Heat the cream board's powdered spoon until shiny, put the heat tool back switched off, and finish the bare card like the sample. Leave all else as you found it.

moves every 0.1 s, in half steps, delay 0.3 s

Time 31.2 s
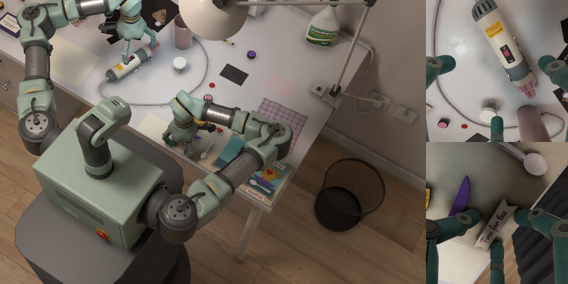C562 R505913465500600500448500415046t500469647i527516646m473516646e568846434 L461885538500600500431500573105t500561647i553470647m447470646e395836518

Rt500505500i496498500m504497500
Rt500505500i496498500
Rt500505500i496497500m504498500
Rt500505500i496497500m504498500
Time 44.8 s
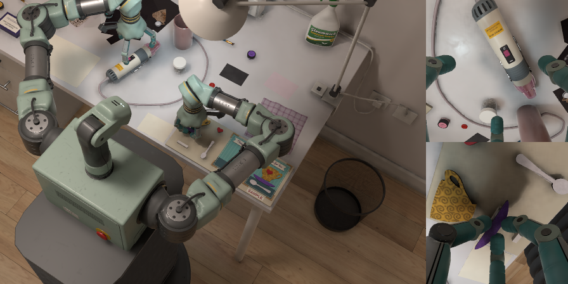C562 R512908475500600500447500415013t500484647i512508647m488508646e568841434 L461885538500600500431500573105t500561647i553470647m447470646e395836518

R503498494
R522498482
R543496466
R568496448500498500500
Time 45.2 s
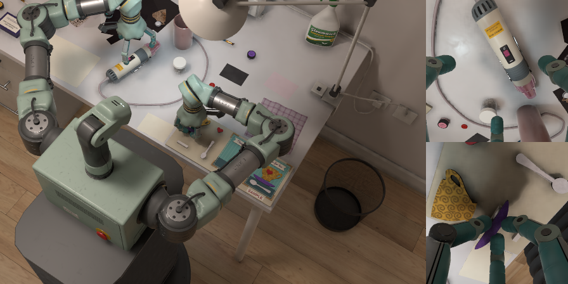C562 R512908475500600500447500415013t500484647i512508647m488508646e568840434 L461885538500600500431500573105t500561647i553470647m447470646e395836518

R583494438
R591496432500498500500
R592496431500498500500
R592496431
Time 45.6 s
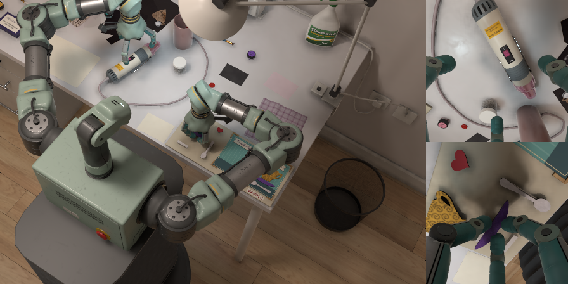C562 R520908469500600500448500415013t500484647i512508647m488508646e573840429 L461885538500600500431500573105t500561647i553470647m447470646e395836518

R589496433500498500500
R577498441
R562504451
R540512468
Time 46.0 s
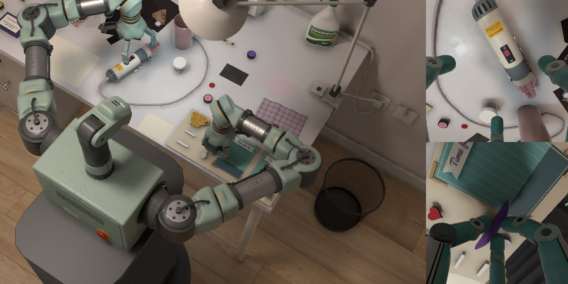C562 R536907457500600500449500414013t500484647i512508647m488508646e584838411 L461885538500600500431500573105t500561647i553470647m447470646e395836518

R520520483
R506526495
R501526497
R499518498
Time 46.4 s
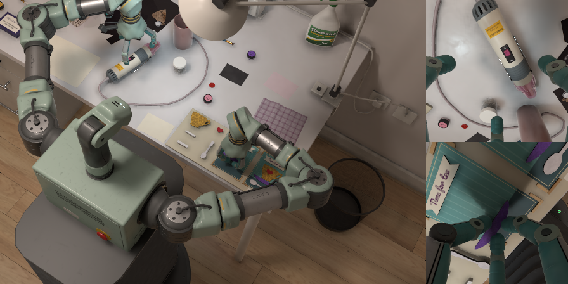C562 R546909449500600500449500414013t500484647i512508647m488508646e590838397 L462885538500600500431500573105t500561647i553470647m447470646e395836518

R499508498
hold
hold
hold
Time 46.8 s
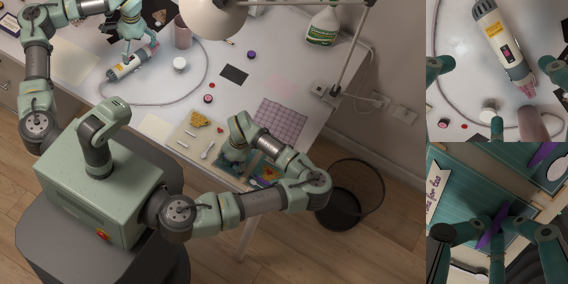C562 R547913449500600500449500414013t500484647i512508647m488508646e590840396 L462885538500600500431500573105t500561647i553470647m447470646e395836518

hold
hold
R497498499
hold
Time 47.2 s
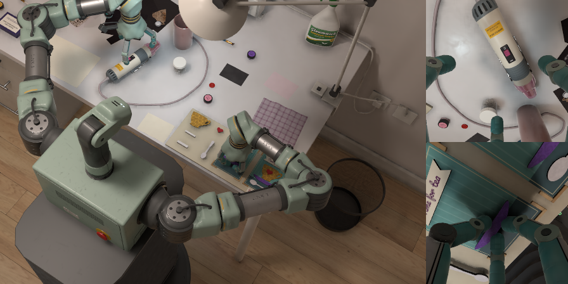C562 R547913449500600500449500414013t500484647i512508647m488508646e590840396 L462885538500600500431500573105t500561647i553470647m447470646e395836518

hold
hold
Ri499497499m500499500
Rt500501500i500499500
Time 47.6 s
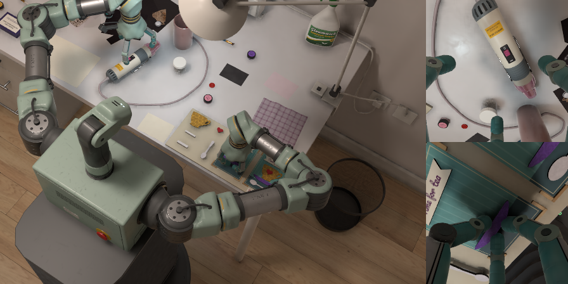C562 R546913449500600500449500414013t500484647i512508647m488508646e590840396 L462885538500600500431500573105t500561647i553470647m447470646e395836518

Rt500499500i501500500m499500500
Rt500498500i502501500m498501500
Rt500496500i503502500m497502500
Rt500495500i504502500m496502500
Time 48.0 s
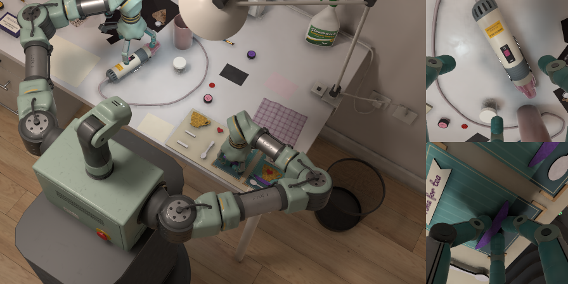C562 R546913449500600500449500414014t500484647i512508647m487508646e590840396 L462885538500600500431500573105t500561647i553470647m447470646e395836518

Rt500490499i509505500m491504500
Rt500490499i508504500m493503500
hold
Rt500499500m498501501
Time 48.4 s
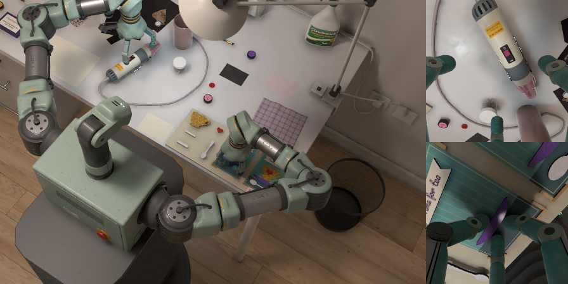C562 R546913449500600500449500414021t500480647i515510647m484510646e590840396 L462885538500600500431500573105t500561647i553470647m447470646e395836518

R499496498m499501501
R498488496498498501500
R496478493495498503500t500501500
R492476489484500508500t500501500
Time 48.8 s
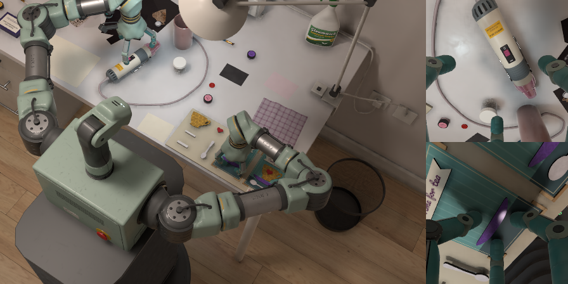C562 R546913449500600500449500414036t500472646i522513647m478513646e590841396 L462885538500600500431500573105t500561647i553470647m447470646e395836518

R489480483475500513500
R487484484473500517500
R490488485476500515500
R492492489
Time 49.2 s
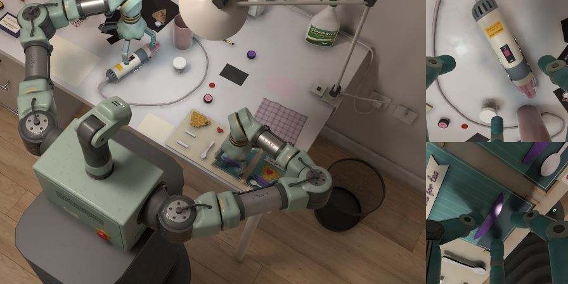C562 R546910448497600494450493414036t500474646i522513647m478513647e590839397 L462885538500600500431500573105t500561647i553470647m447470646e395836518

hold
R498496496498500501500
hold
hold
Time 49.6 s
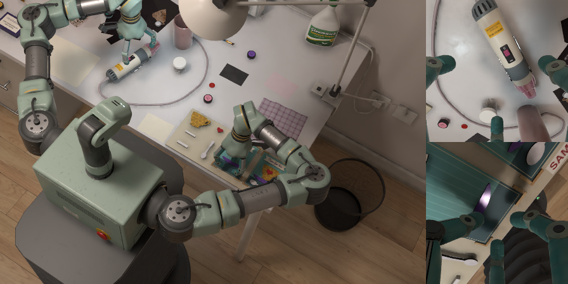C562 R544909445489598482451479415036t500474646i522513647m478513647e589838399 L462885538500600500431500573105t500561647i553470647m447470646e395836518

R499506498
R499514498
R501520497
R501520497
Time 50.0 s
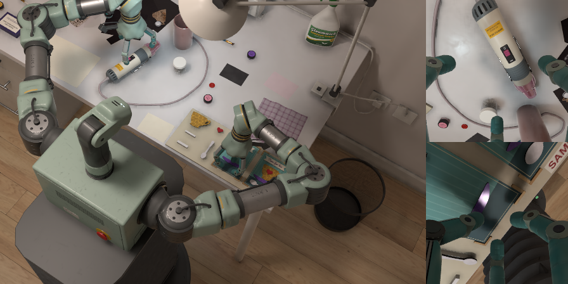C562 R544908445489598481451478416036t500474646i522513647m478513647e589838399 L462885538500600500431500573105t500561647i553470647m447470646e395836518

hold
hold
hold
R498502496t500497502
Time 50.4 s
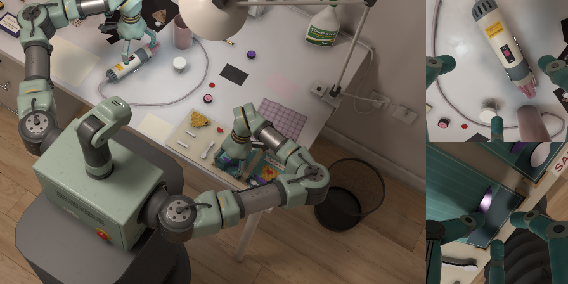C562 R544911446489598482451479415035t500476646i522513647m478513647e589840399 L461885538500600500431500573105t500561647i553470647m447470646e395836518

R494488501
R488472511500500500500
R472472542505500497500t500497502
R454480572509502495500t500500499
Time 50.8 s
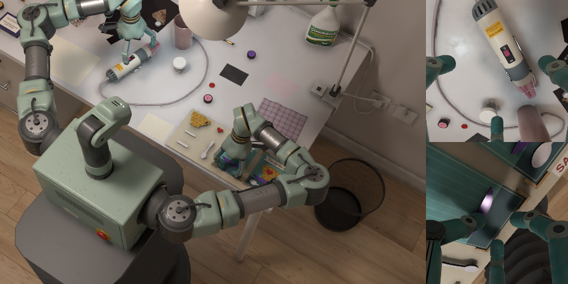C562 R544911446489598482451479415034t500476646i522513647m478513647e589840399 L461885538500600500431500573105t500561647i553470647m447470646e395836518

R440492593512502493500t500501499
R436498602513502491500
R435498604513500491500
R434498603514500493500
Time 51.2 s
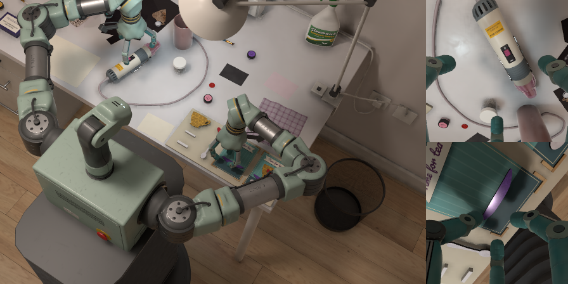C562 R539908454491598485450482415036t500473647i522513647m478513647e587838406 L462885538500600500431500573105t500561647i553470647m447470646e395836518

R434498603514502493500
R436500597514502493500
R445500585512502493500
R458500565511500494500
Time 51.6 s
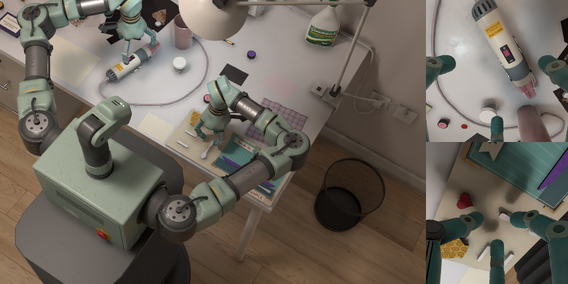C562 R528908473496600492449491414036t500474647i522513647m478513647e577839423 L461885538500600500431500573105t500561647i553470647m447470646e395836518

R477498537
R490498515
hold
hold
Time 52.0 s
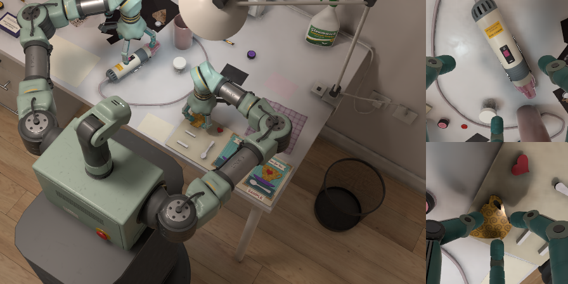C562 R519909488500600499448499414036t500474647i522513647m478513647e566839436 L461885539500600500431500573105t500561647i553470647m447470646e395836518

hold
hold
hold
hold
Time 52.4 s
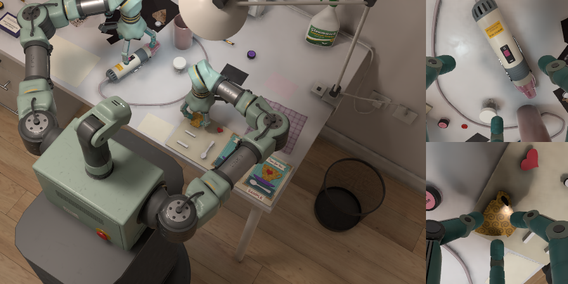C562 R518909489500600500448500414036t500474647i522513647m478513647e565839438 L461885538500600500431500573105t500561647i553470647m447470646e395836518

R503496496
hold
hold
hold
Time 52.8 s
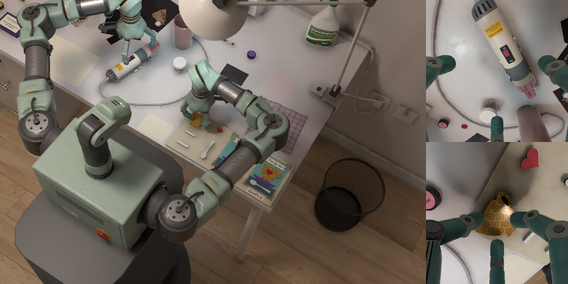C562 R518909489500600500448500414036t500474647i522513647m478513647e565839438 L461885538500600500431500573105t500561647i553470647m447470646e395836518

R498508496500502500500t500496500i504502500m496502500
R496518497t500489500i510505500m490505500
R496524497i509505500
R499522498
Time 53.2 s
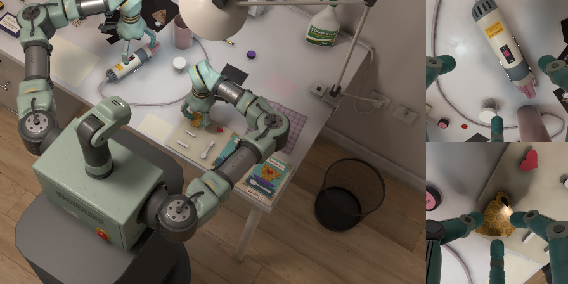C562 R518908489500600500448500414036t500474647i522513647m478513647e565839438 L461885538500600500431500573105t500561647i553470647m447470646e395836518

R502514499
hold
hold
hold
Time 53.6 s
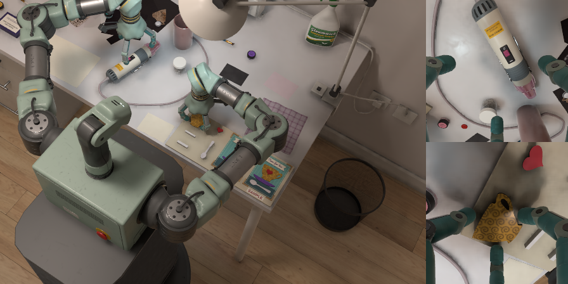C562 R518913489500600499448500415057t500463647i531518647m469518647e564842438 L461885539500600500431500573105t500561647i553470647m447470646e395836518

Rt500504500i496498500m504498500
Rt500505500i495497500m505497500
Rt500505500
Rt500505500i495497500m505497500
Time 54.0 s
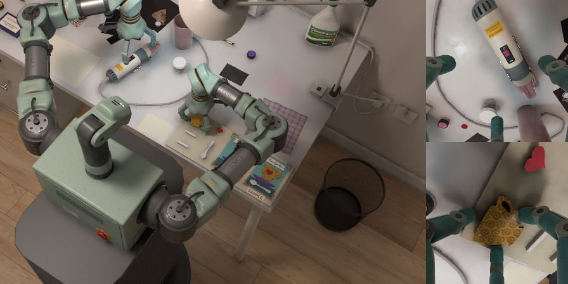C562 R518913489500600499448500415058t500463647i532518647m468518647e564842438 L461885538500600500431500573105t500561647i553470647m447470646e395836518

Rt500505500i499500500m505497500
Rt500505500m505497500
Rt500505500i500500499m501500499
Rt500501500i497498499m504498499
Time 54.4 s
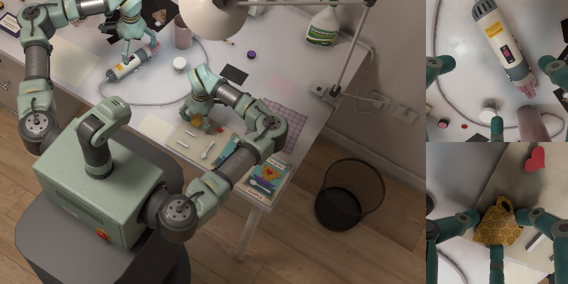C562 R518913489500600499448500415046t500469647i528516647m473515647e564842438 L461885538500600500431500573105t500561647i553470647m447470646e395836518

Rt500504498i491495497m508496497
hold
Ri492496498
Ri493496498
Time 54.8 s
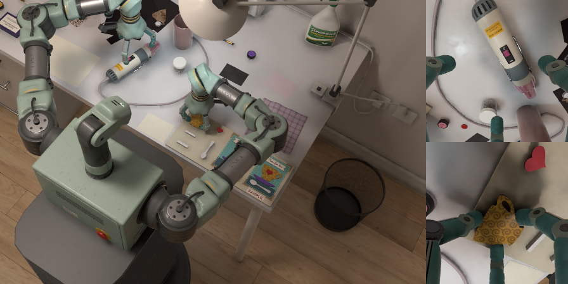C562 R518913489500600499448500415044t500472647i528516647m474515647e564842438 L461885539500600500431500573105t500561647i553470647m447470646e395836518

hold
hold
R498490496
R498480496
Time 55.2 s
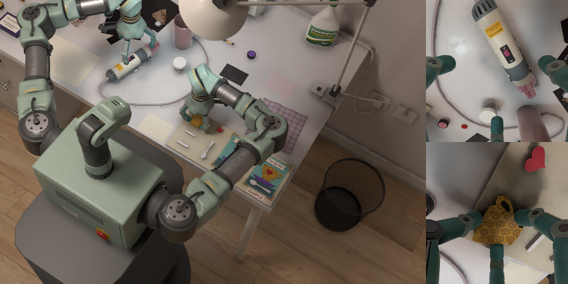C562 R518913489500600499448500415043t500472646i527516647m475514647e564842438 L461885538500600500431500573105t500561647i553470647m447470646e395836518

R499470498
R501466497
R501474497
hold
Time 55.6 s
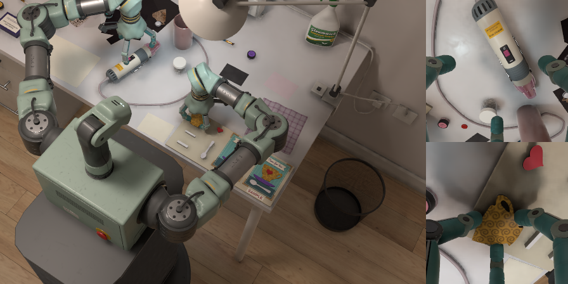C562 R517911489500600500448500415043t500472646i527515647m475514647e564842438 L461885538500600500431500573105t500561647i553470647m447470646e395836518

hold
hold
R521496480
R541496462
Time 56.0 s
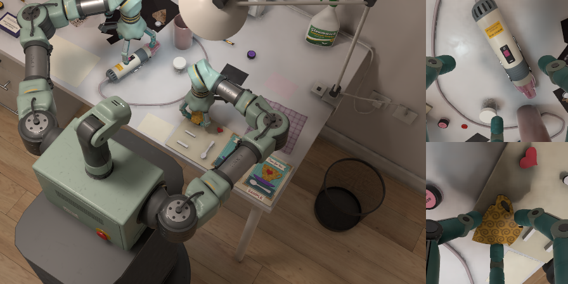C562 R518908489500600500448500415043t500472646i527515647m475514647e565839438 L461885538500600500431500573105t500561647i553470647m447470646e395836518

R566496440
R575496429
R582496423
R583496422
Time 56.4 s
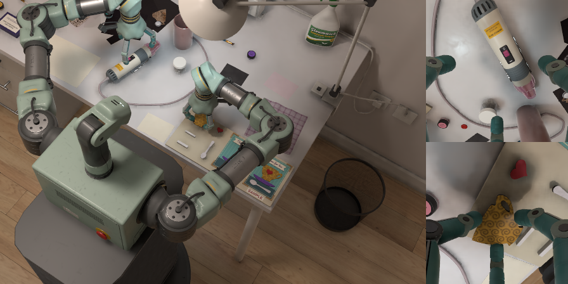C562 R522908485500600500448500415043t500472646i527515647m475514647e567839435 L461885539500600500431500573105t500561647i553470647m447470646e395836518

R583494422
R583494422
R577496428
R568500437i493497499m506495498
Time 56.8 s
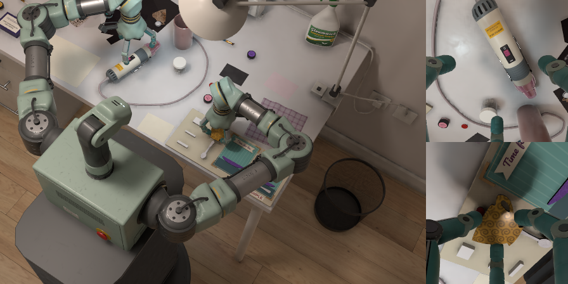C562 R536907472500600500448500415043t500472646i527515647m475514647e579838421 L461885538500600500431500573105t500561647i553470647m447470646e395836518

R546508455
R527518474
R510524488
R503526496
